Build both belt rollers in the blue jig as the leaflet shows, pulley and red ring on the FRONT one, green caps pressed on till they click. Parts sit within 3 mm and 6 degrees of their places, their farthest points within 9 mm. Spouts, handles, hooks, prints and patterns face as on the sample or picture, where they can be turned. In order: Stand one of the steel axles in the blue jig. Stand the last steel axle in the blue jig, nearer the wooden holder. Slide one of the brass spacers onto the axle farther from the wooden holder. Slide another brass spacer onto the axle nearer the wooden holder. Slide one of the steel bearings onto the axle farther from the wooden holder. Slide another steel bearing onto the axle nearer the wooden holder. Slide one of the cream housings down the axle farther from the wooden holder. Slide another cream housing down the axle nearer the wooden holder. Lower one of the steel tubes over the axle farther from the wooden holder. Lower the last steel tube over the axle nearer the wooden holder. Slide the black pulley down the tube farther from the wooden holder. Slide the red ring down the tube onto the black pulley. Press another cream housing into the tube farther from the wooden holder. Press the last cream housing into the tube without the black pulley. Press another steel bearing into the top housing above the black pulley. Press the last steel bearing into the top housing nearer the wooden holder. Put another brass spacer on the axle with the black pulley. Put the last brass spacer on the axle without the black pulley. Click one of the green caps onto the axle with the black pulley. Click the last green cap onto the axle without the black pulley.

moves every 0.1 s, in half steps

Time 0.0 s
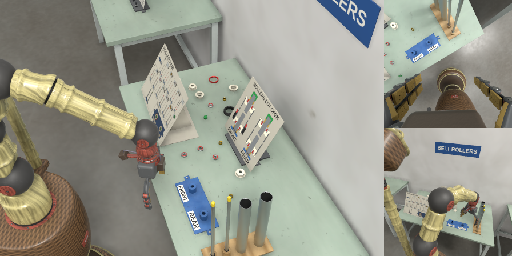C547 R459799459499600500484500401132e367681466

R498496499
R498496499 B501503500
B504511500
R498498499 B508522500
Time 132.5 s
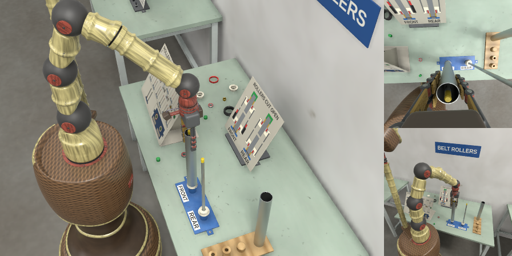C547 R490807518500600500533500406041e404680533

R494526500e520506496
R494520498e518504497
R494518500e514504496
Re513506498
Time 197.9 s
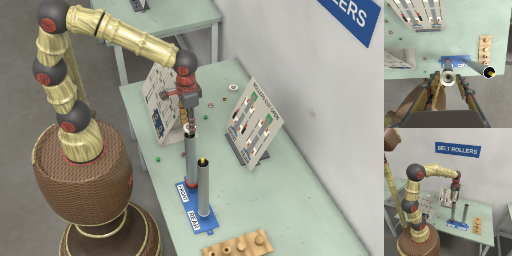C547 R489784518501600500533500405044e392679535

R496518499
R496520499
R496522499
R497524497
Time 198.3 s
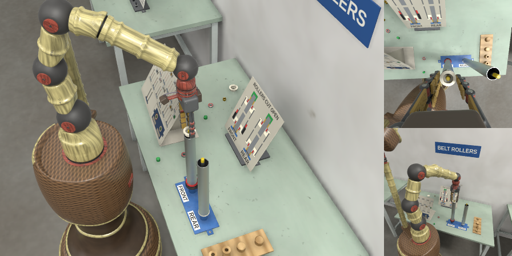C547 R489789518500600500533500405044e394679535

R496522499
R496514499
hold
hold
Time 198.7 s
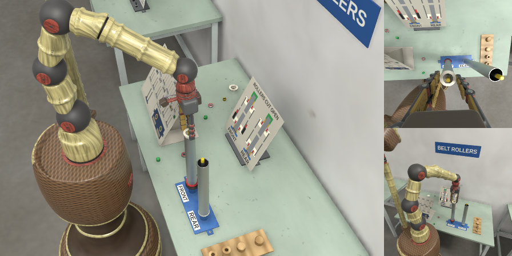C547 R489791518501600500533499405044e394679535

R499510498
hold
R496510499
hold
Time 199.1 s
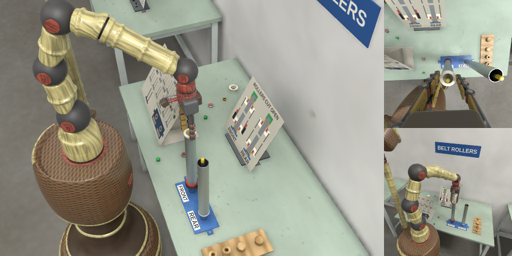C547 R489791518501600500533500405043e395680535

R496504499
R499498498500500500510
R499496498500500500509
hold
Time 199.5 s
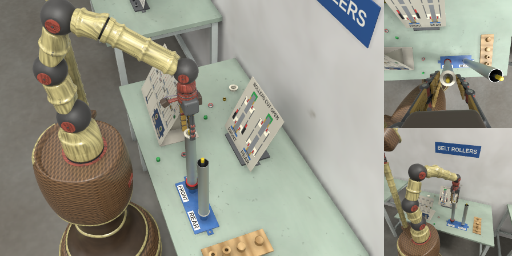C547 R489791518501600500533499405044e395680535

hold
R496496499
hold
hold
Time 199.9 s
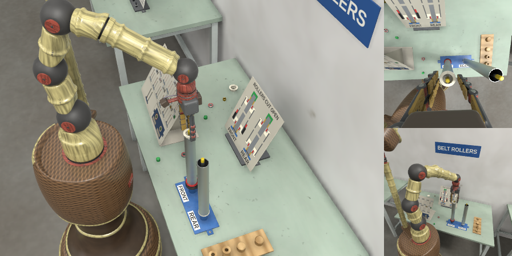C547 R489791518501600500533499405053e394680535

R498492499
R497486497
R497482497
R497484497
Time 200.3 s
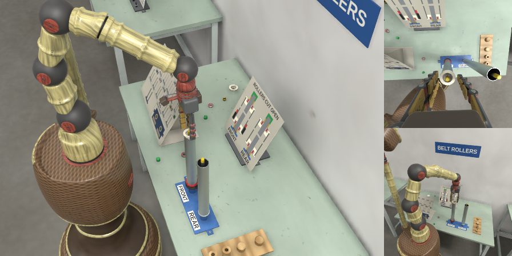C547 R489789518501600500533499405053e394679535

R496490499
hold
hold
R498498499500500500479
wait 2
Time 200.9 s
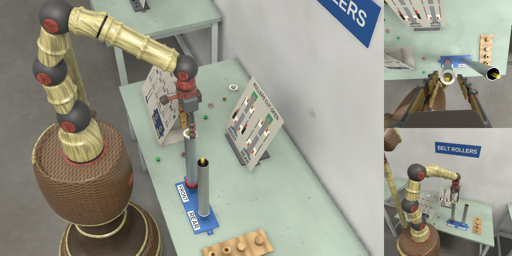C547 R489789518501600499533499405053e393679535

R497496497
hold
hold
hold
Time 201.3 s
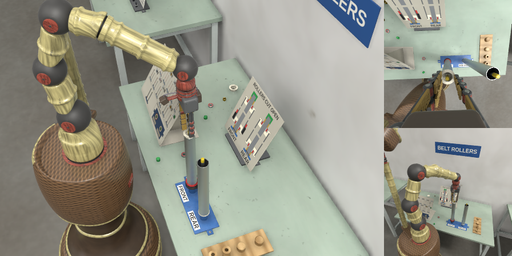C547 R489788518501600499533499405032e393679535

hold
R498502499
R496510499
R496520499
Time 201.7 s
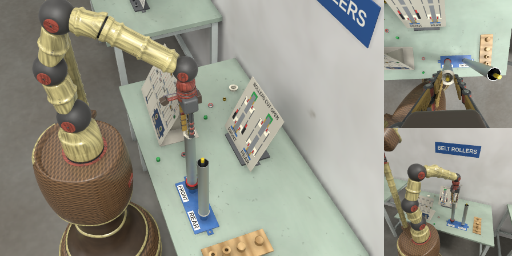C547 R489790518501600499533499405032e394679535

R494526498
R494538498
R494542498
R494540498
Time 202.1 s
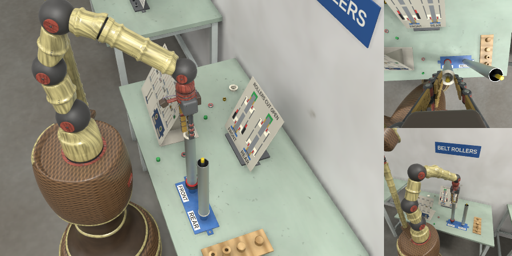C547 R489791518502600500533499405033e395679535

R494542498501500502497
hold
hold
hold
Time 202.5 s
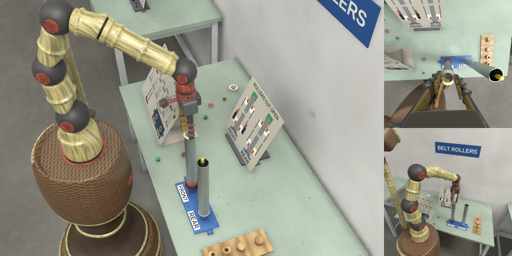C547 R489791518502600500533500405033e395680535

hold
R494542498499500502500
hold
hold
R494534498499500502504
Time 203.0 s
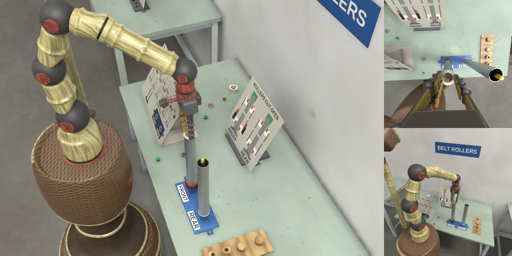C547 R489791518501600500533500405032e395680535

R494522498
R496500499
R496474499
R499450498
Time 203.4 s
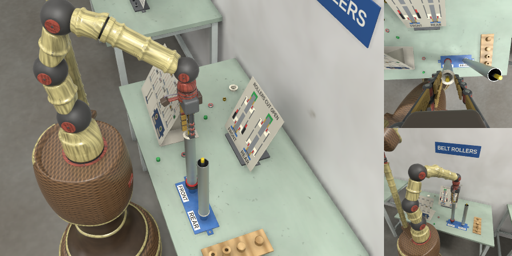C547 R489789518500600500533500405036e394680535

R494436498
R494450498
R498470499
R501486498
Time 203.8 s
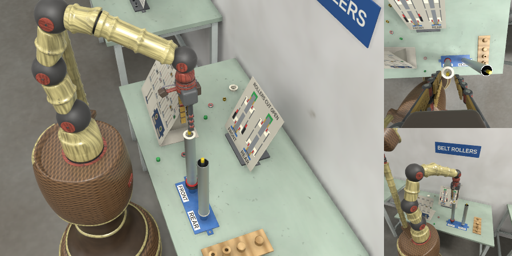C547 R489780518501600500533499405036e391678535

hold
hold
hold
hold
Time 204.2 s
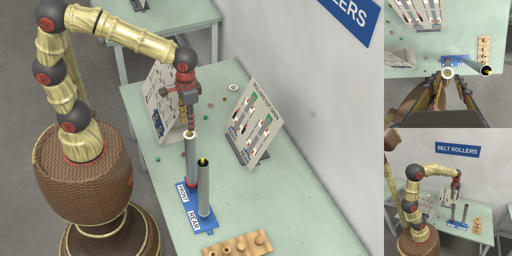C547 R489780518501600500533499405036e391678535

hold
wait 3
R496498499 B499502500
B496508500
B492516500
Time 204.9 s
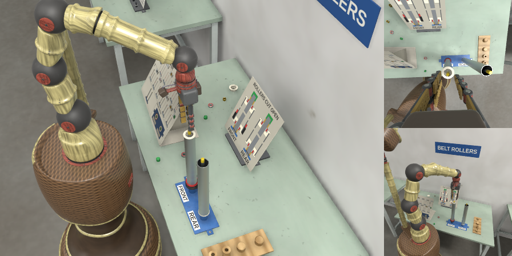C547 R489780518500600500533500405036e390678537

B488524500
B484531500
B480537500
B478542501
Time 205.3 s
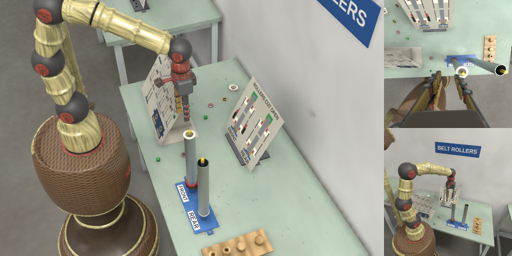C547 R484780532501600500533500405036e385678550

B476546501
B475548500
B475548500
B476547501
